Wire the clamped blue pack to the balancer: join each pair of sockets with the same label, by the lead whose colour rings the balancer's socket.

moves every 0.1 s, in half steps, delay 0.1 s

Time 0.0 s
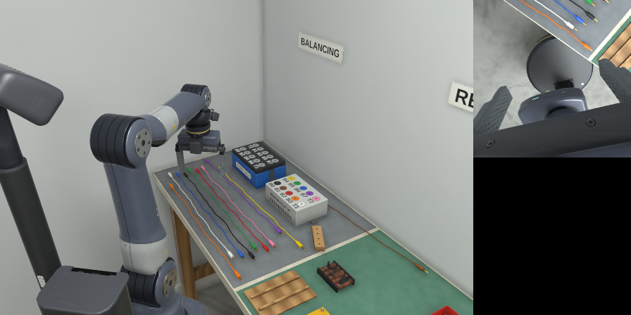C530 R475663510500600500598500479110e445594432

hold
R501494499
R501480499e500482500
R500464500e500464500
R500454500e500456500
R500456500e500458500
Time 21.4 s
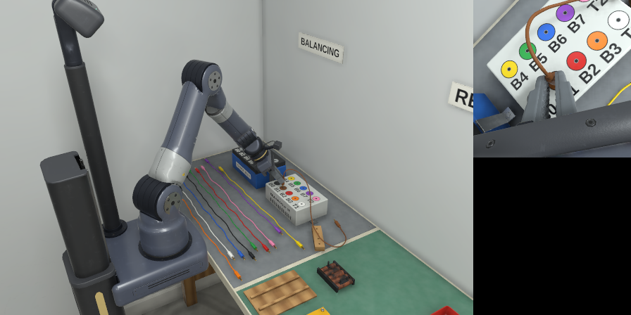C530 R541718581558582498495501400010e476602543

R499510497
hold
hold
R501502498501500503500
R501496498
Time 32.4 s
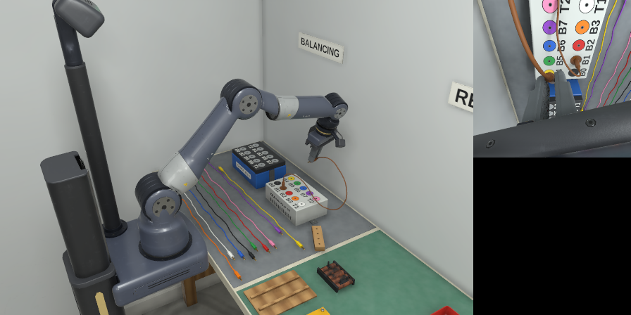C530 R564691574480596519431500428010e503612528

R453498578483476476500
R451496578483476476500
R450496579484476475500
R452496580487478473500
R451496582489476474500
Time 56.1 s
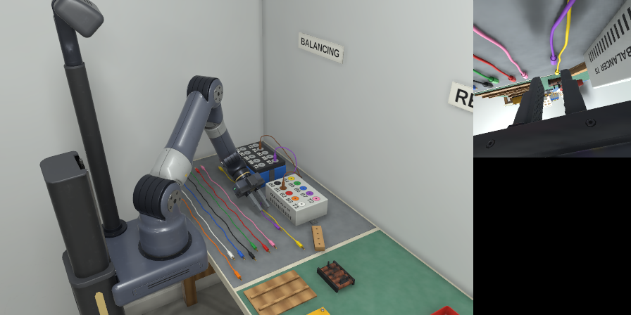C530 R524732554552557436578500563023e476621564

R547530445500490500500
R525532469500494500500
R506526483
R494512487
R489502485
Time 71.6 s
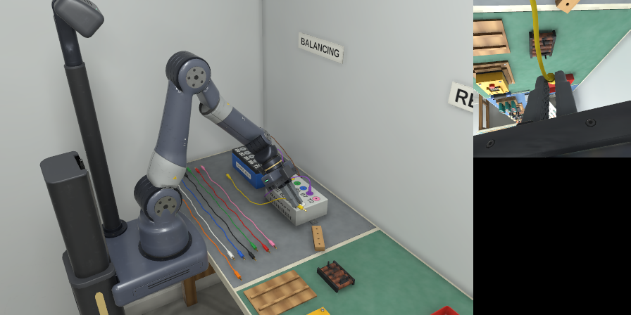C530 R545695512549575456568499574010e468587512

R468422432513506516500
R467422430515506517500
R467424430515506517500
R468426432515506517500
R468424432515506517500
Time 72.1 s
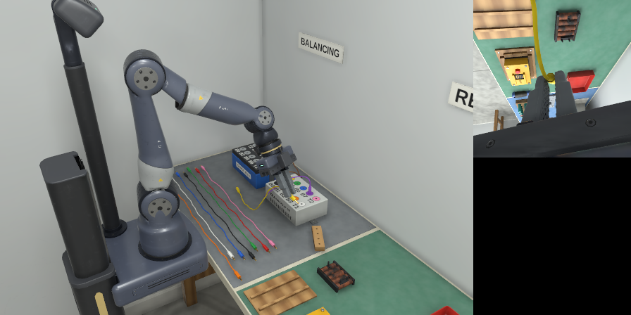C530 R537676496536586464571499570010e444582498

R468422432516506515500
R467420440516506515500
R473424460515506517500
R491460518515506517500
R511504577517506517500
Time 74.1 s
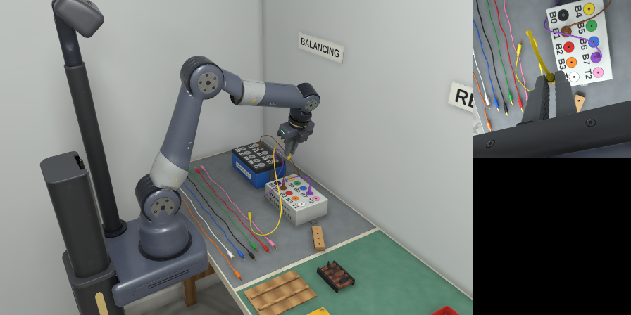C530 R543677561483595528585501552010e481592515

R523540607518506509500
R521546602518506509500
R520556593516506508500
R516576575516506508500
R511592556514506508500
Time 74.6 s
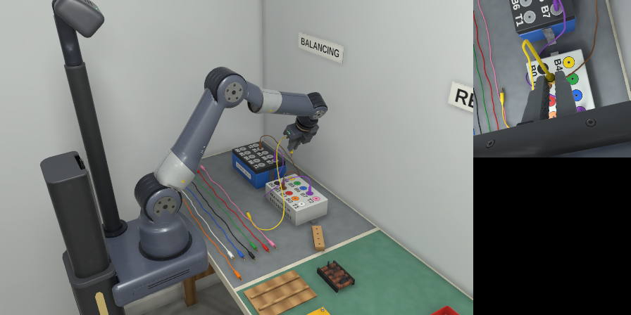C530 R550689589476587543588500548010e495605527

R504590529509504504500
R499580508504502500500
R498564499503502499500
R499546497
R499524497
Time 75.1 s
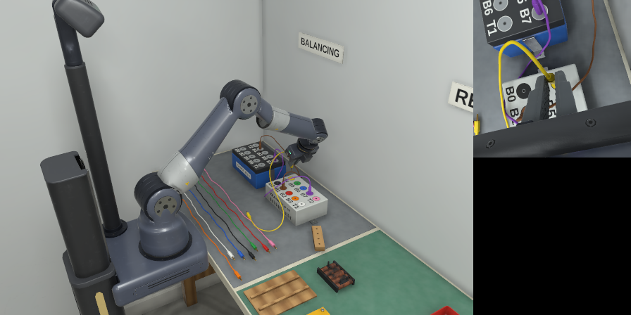C530 R551710597475583550589500546010e504616533

hold
hold
hold
R499510497502500501500
R499520497
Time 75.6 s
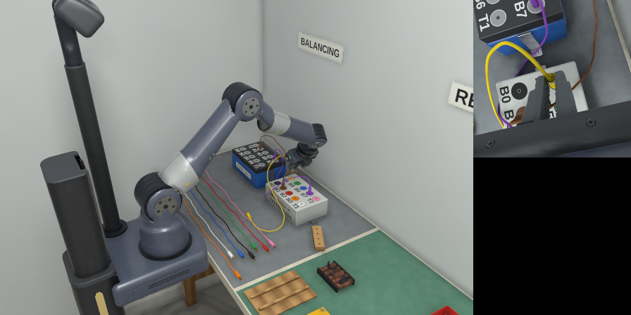C530 R551714596475583550589500545010e505618533

R499520497501500503500
R498514499502500501500
R498512499
R498510499
hold
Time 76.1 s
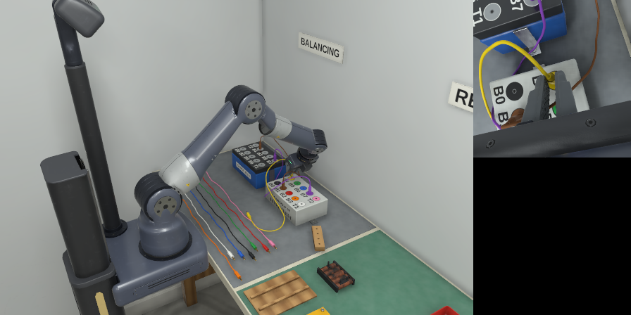C530 R551718596474582551589500546010e507620534

hold
R499500497
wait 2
R499506497
R499514497498500499500
R498520499496500499500
R498524499
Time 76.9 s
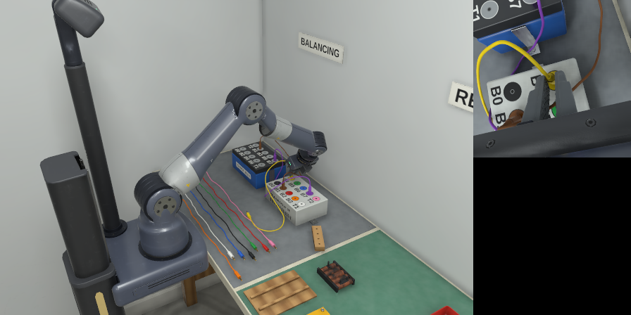C530 R551720597474582551589500545010e508621534

R498528499496500499500
R498528499
hold
R498524499
hold
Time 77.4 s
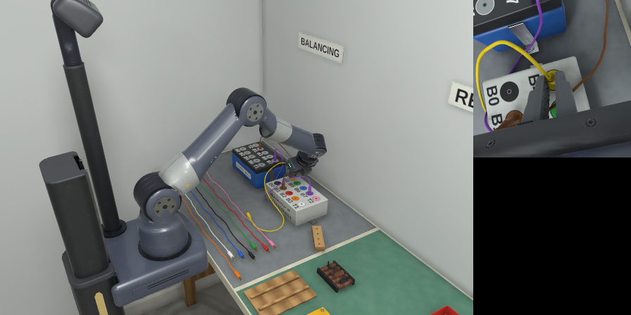C530 R551722597474582551589500546010e508623535

hold
R498510499498500499500
R499498497
R499496497500500500500
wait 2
R499496497500500500510
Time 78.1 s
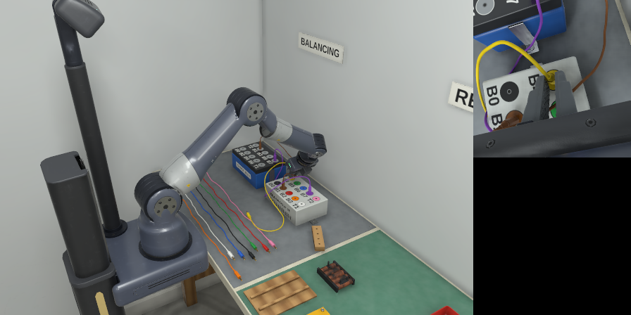C530 R551722597474582551589500546010e508622535

hold
hold
hold
R499492497
R504454489
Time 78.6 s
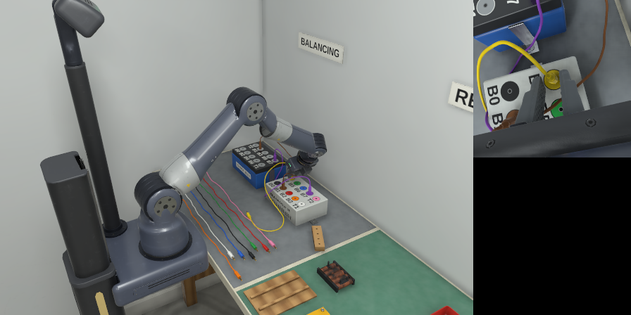C530 R551722596474582551589500546020e508622535

R509414482500502500500
R508402484498506499500
R504414491494512498500
R499434491491522496500
R495450485487532495500
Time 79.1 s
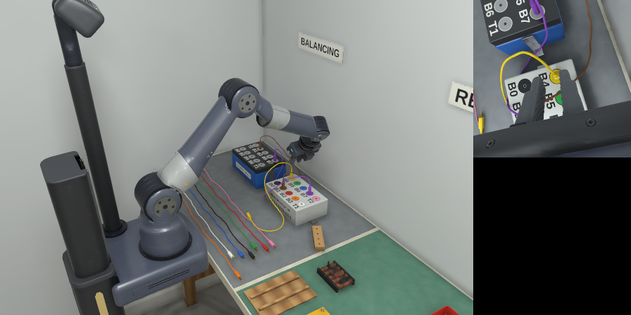C530 R553703594477583551591500541020e502612530

R489464479484534496500
R484472475484534496500
R482480469484534498500
R479484466484534498500
R479490466483534500500
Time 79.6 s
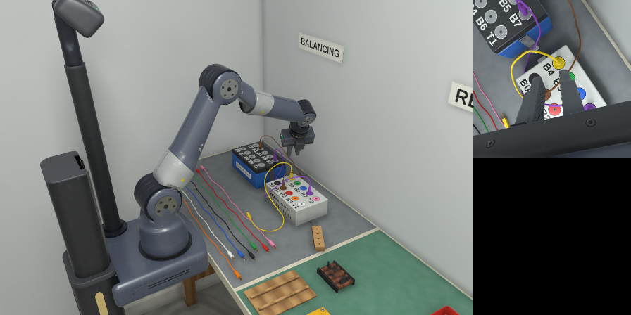C530 R550694588495590543599500511020e489600526

R478492464485534501500
R479496464485534501500
R477498465484534502500
R476500467483534504500
R479500466485534505500
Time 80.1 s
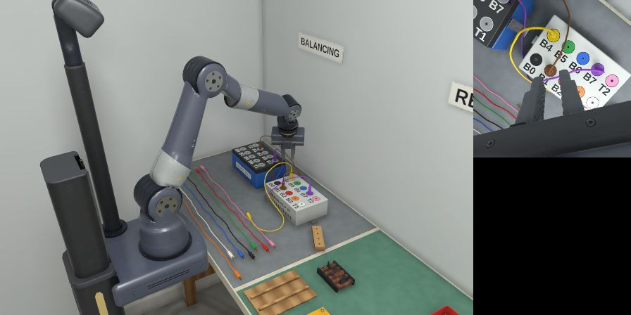C530 R544692579506595529598500480020e480594523

R477500465484536507500
R476500467484536507500
R476500467484534507500
R476500467486534508500
R476500467488534510500
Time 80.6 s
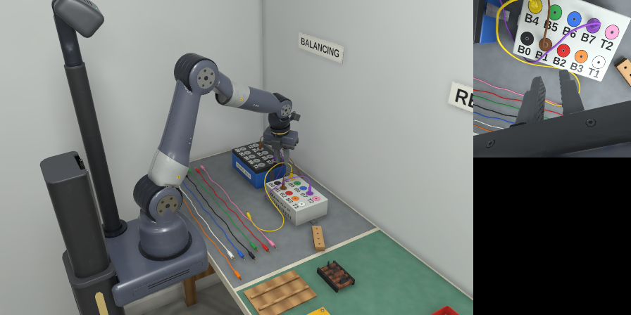C530 R538693571508599513586500449020e475591521

R476500467488534510503
R475500469488534510500
R475500471489534513500
R475500471491534514500
R475500469491534514500
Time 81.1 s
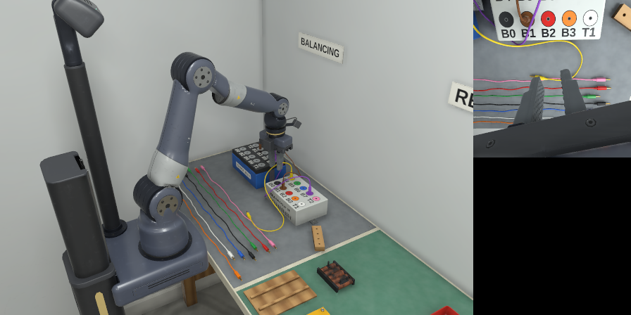C530 R533693563502600501568500427023e473591521

R475498471491534514500
R475500471492534514500
R475500471494534515500
R474500473494534515500
R475500475494534515500
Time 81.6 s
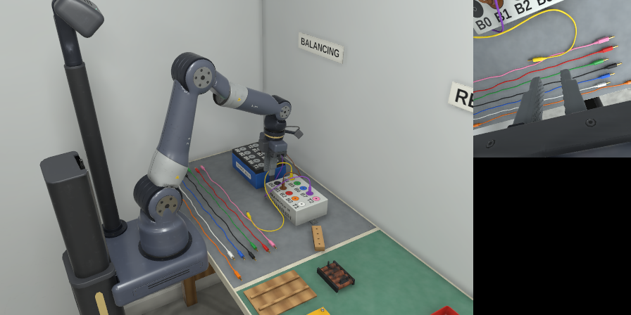C530 R525693555486599495538500407023e474590519

R476502474496534516500
R474504473498534516500
R475504475498534516500
R474506477498534516500
R476508478500534517500
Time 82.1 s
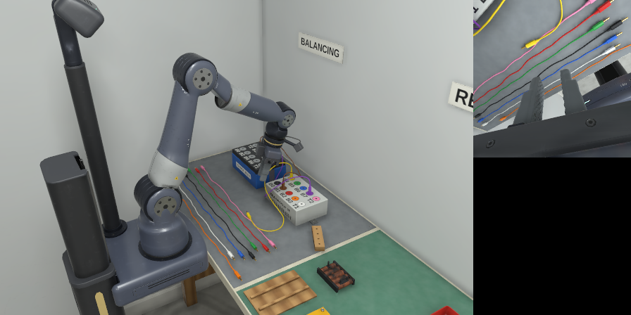C530 R518694548471596498506500400023e475590516

R476510478502534516500
R478514479502534516500
R481518482502534516500
R483522487504534517500
R486526491505534515500
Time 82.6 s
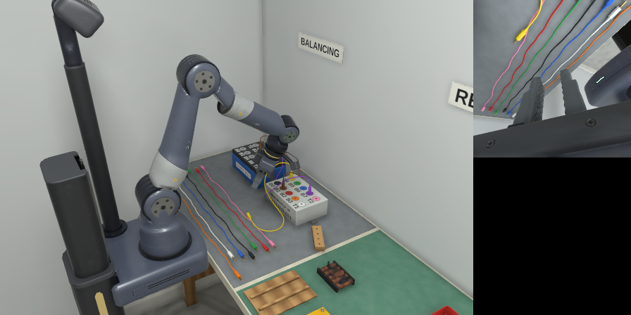C530 R513697544459591510477500403023e477590513

R490530494506534513500
R491530496508534514500
R493530497508534514500
R494532498508534514500
R498532499510534512500
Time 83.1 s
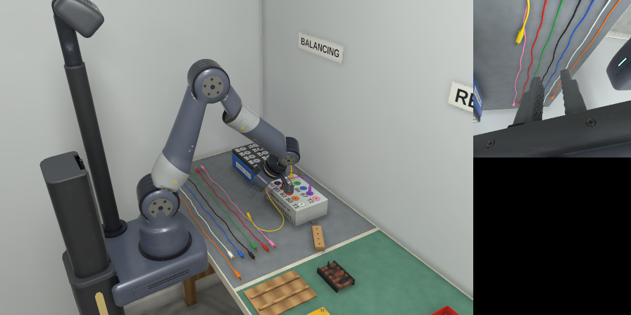C530 R510705542453582531445500417023e484593510

R499534502511534511500
R499534502511534511500
R500534504511534511500
R501536503512534509500
R503536503514534508500
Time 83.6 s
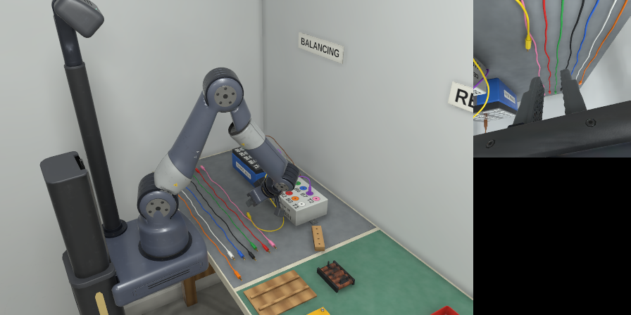C530 R510715543458573554421499439023e494598506

R503536503514534508500
R502538505514534508500
R505540504513534505500
R504540501514532503500
R504534501512528502500
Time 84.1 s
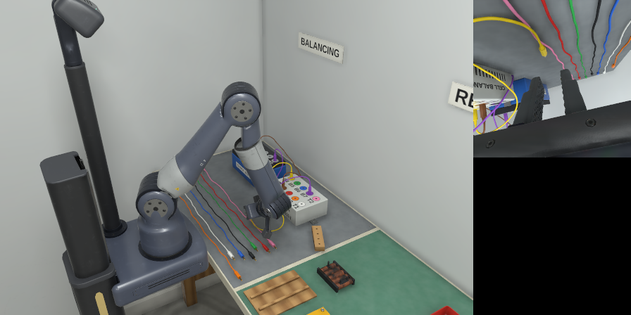C530 R511725544474562574406500467023e505607500

R501520503507516503500
R500506500502506501500
hold
hold
R490510537500496500496
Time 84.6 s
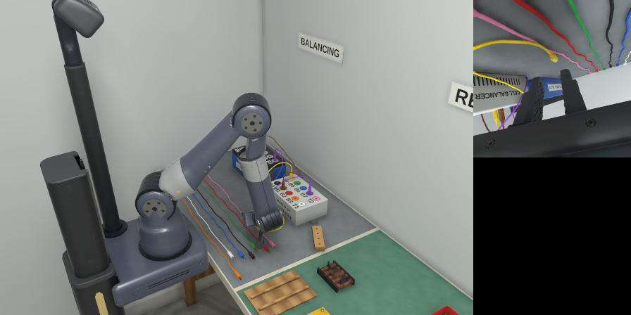C530 R511730545483557580402500480023e510613498

R480524574500492500495
R478530579500492500500
R483530562500494500500
R490530537
R496528516
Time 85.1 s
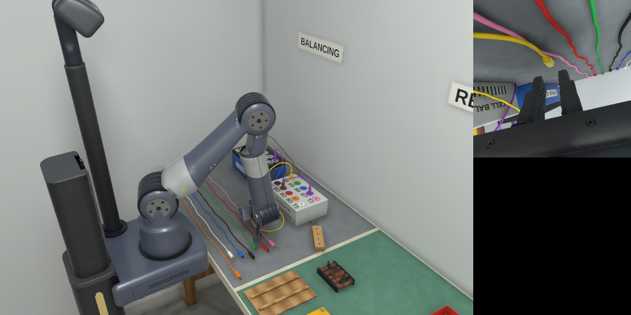C530 R508736559479557579403500474018e513618512

R505516504
R512504502
R514502503
R512504502
R506510500
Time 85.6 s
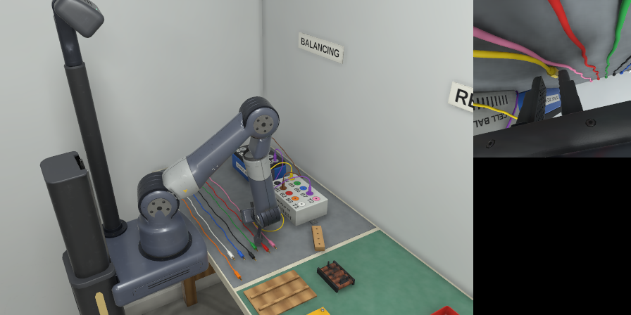C530 R509740562479557579403500474019e516622515

R503512499
R501508498
hold
hold
R498506499
R498504499499500497481
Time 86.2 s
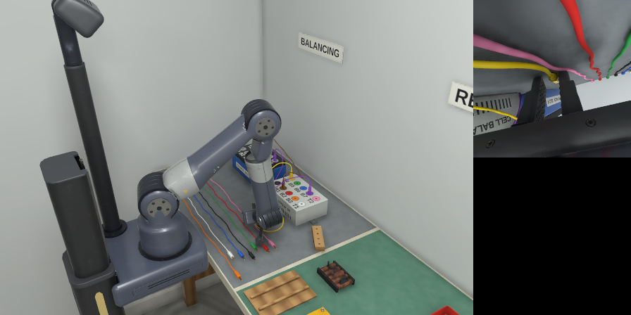C530 R510741562478557580403499474019e517624515

R498502499
R498500499
hold
hold
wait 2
R498480499
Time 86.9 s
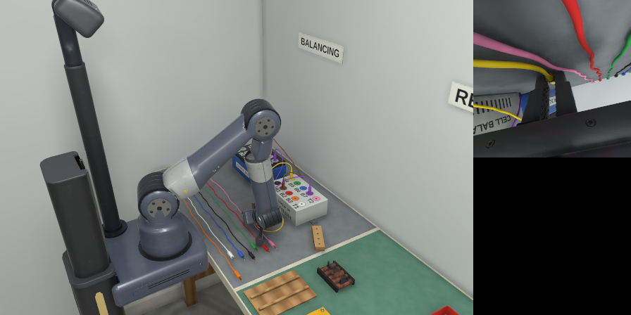C530 R510741562479557579403500474010e517624515

R498458499498500499500
R499432497490492498500
R498416495481486495500
R496408494474482490500
R496408494472480489500
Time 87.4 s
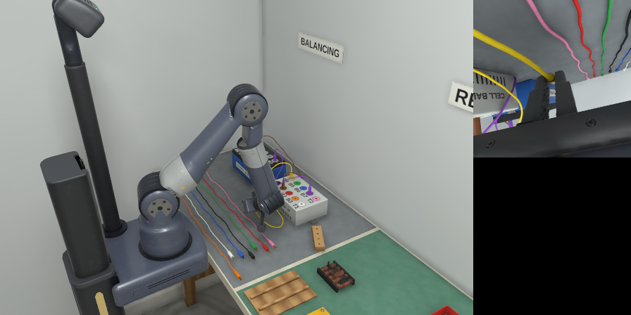C530 R510731562477562575404500471010e505609514

R498410493470480489500
R500414494471480487500
R498420499473480486500
R499424508473480486500
R500434523472480485500
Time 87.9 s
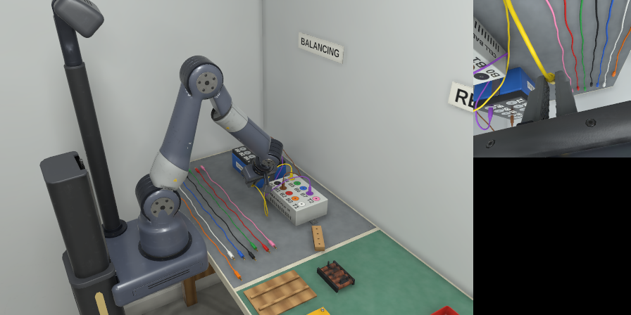C530 R510705561474583549412501452010e477590512

R499444540472478483500
R498462555475478482500
R500476562475480482500
R499488568476480480500
R501496569478480479500
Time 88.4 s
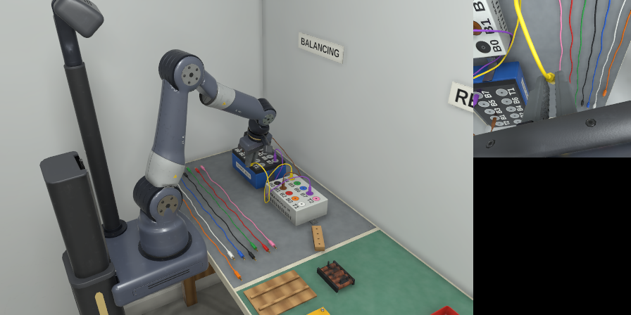C530 R510692572482596521423500436010e466587517

R501498571479480477500
R501498569479480477500
R501498571481480478500
R502498572481480476500
R502498572482480474500
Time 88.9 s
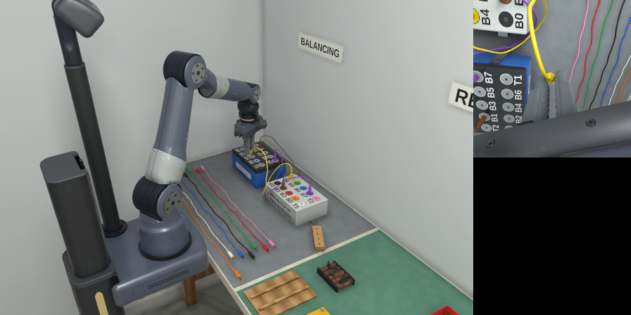C530 R511691592501600499437500423010e466592533

R502496574482480474500
R503494576485480473500
R503496581485478471500
R504498583485478471500
R503502587487480472500
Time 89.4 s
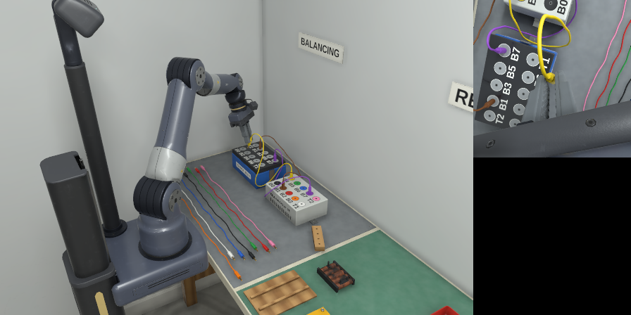C530 R512690613528595485453500412010e464602550

R504520585490480470500
R504540579490480470500
R502560550493486480500
R501568520497492490500
R501560503
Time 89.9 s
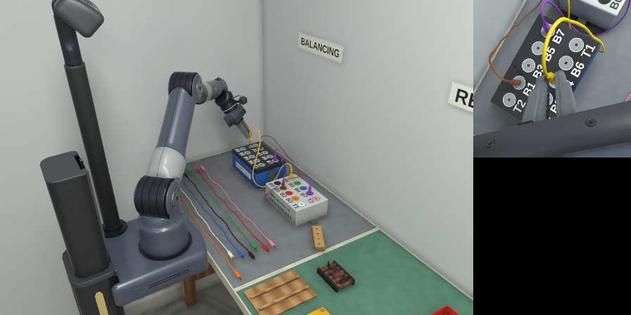C530 R513698634552583482468499405010e461619569

R501544498
R499522497
R500506496
hold
hold
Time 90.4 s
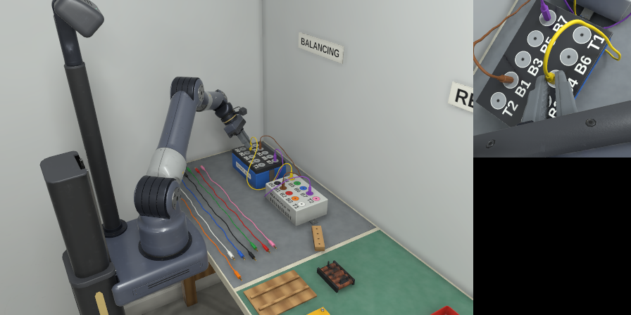C530 R513708635554583483469500405010e461623572

hold
hold
R503508499499500497500
R507518498498500495500
R505520498
R503514497501500498500
